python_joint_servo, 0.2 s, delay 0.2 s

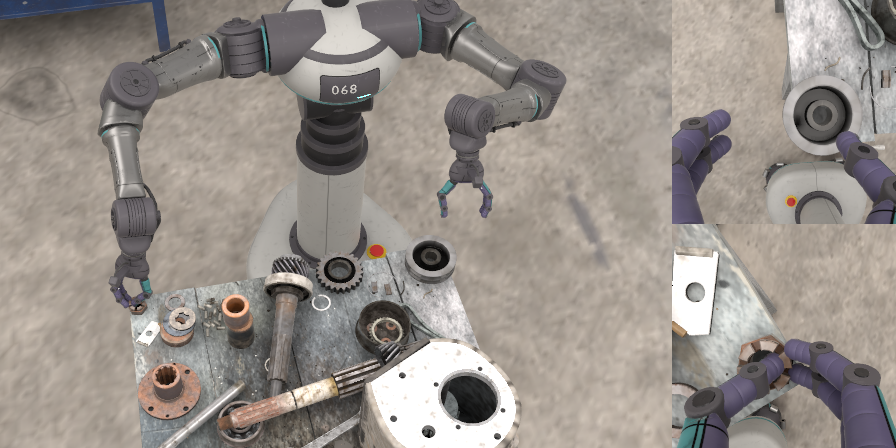R joints 118 62 40 73 97 55 -56, 403 -440 17, 29 -18 -94, -46 -89 3, 0, tips 0 -5 94, 8 6 96, -8 7 96. L joints 89 37 113 101 73 97 -39, 410 130 132, 41 -5 -91, -13 -99 -1, 55, tips 0 34 96, 8 -33 97, -8 -33 97. Torso joints 137. Camera 1323 -334 1394, -59 16 -80, 22 98 3
right.servo_j([2.063, 1.091, 0.701, 1.267, 1.695, 0.961, -0.971])
right.gripper.move(0.000)
right.move_thumb(0.000, -0.005, 0.094)
right.move_index(0.008, 0.006, 0.096)
right.move_middle(-0.008, 0.007, 0.096)
left.servo_j([1.546, 0.653, 1.974, 1.757, 1.270, 1.701, -0.688])
left.gripper.move(0.055)
left.move_thumb(0.000, 0.034, 0.096)
left.move_index(0.008, -0.033, 0.097)
left.move_middle(-0.008, -0.033, 0.097)
torso.move(0.137)

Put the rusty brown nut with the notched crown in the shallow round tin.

right.servo_j([2.146, 1.067, 0.718, 1.298, 1.699, 1.048, -0.973])
right.move_thumb(0.000, 0.004, 0.090)
right.move_index(0.008, -0.001, 0.093)
right.move_middle(-0.008, -0.001, 0.092)
left.gripper.move(0.056)
left.move_index(0.008, -0.032, 0.097)
left.move_middle(-0.008, -0.034, 0.097)
